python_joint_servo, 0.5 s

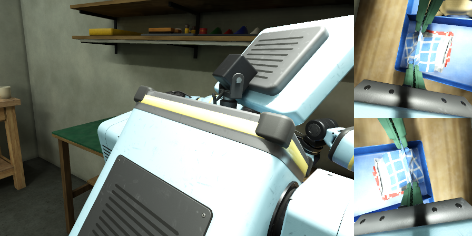R joints 119 28 -76 96 86 -80 -39, 564 -45 117, 17 34 -92, 93 24 27, 3. L joints 134 32 -93 110 84 -72 3, 532 59 122, 32 -23 -92, -93 -24 -26, 2. Torso joints 322. Base. Camera -298 -265 513, 70 67 -27, 70 -71 5
right.servo_j([2.079, 0.487, -1.324, 1.677, 1.509, -1.398, -0.688])
right.gripper.move(0.003)
left.servo_j([2.342, 0.552, -1.630, 1.914, 1.467, -1.260, 0.045])
left.gripper.move(0.002)
torso.move(0.322)
base.move(0.000, 0.000, 0.000)

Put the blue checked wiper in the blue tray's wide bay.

right.servo_j([2.020, 0.588, -1.366, 1.920, 1.309, -1.288, -0.558])
left.servo_j([2.337, 0.530, -1.717, 2.092, 1.224, -1.272, 0.270])
left.gripper.move(0.000)
torso.move(0.321)
